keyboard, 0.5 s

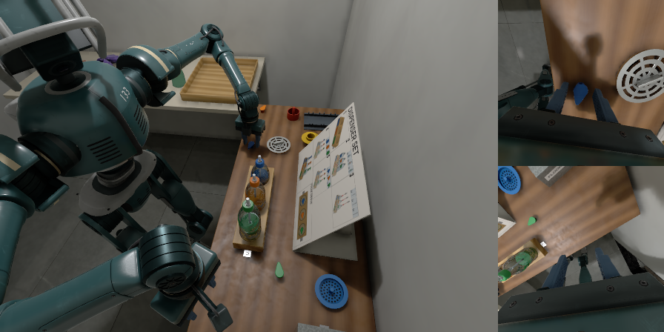R -119 519 124, 0 100 1, -50 1 -87, 52. L -29 747 775, 0 100 0, 91 0 -41, 46. Base. Camera 1624, -4 76 65, 100 5 0

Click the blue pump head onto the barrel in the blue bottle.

L> f1 x40
